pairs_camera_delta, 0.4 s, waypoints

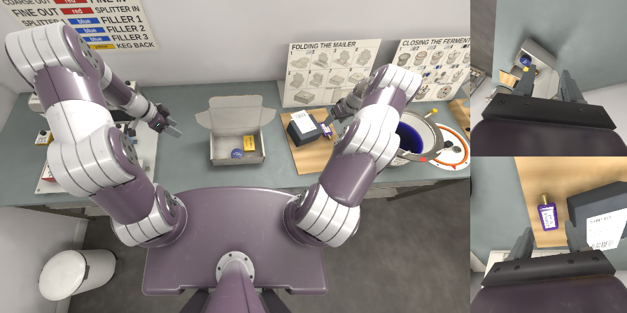R 448 -159 901, -3 32 95, -96 24 -11, 62. L -231 -106 764, 42 29 86, -48 -73 49, 50. Base. Head 0 66. Camera 867, 0 -41 -91

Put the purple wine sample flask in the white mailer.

R: position x=-1 y=+24 z=+74 rotation rx=+0.2 ry=-0.3 rz=-0.4 | L: position x=+0 y=-1 z=+0 rotation rx=-0.1 ry=+0.0 rz=+0.0 | base forward=+0 left=+0 turn_left=+0.0
